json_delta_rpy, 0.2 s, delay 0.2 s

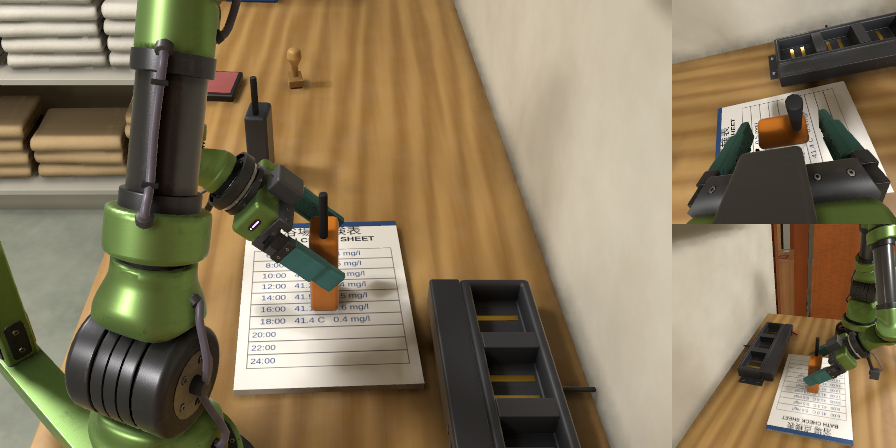R 308 113 89, 53 -53 -67, -71 -71 0, 94. Camera -168 -371 643, 56 56 -61, 71 -71 0

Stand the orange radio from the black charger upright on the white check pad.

{"arm": {"position": {"x": -13.3, "y": 13.2, "z": 39.5}}}
